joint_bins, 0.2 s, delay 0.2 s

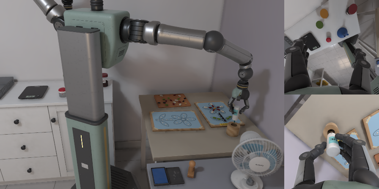R joints 75 87 -105 62 -63 13 -23, 315 -748 163, 0 0 -100, 0 100 0, 27, tips 0 -21 145, 23 18 146, 0 24 147, -23 18 146. L joints 13 134 -5 126 -70 41 -144, 341 442 508, 0 0 -100, 0 -100 0, 126, tips 0 76 145, 23 -74 147, 0 -74 147, -23 -74 147. Torso joints 855. Base. Camera -989 -733 839, 82 37 -44, 42 -91 1

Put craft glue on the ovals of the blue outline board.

123 123 125 122 135 133 129 25 128 128 128 128 128 128 128 128 128 128 128 128 128 128 128 128 128 128 128 255 128 128 128 128 128 128 128 128 128 128 128 128 128 128 128 128
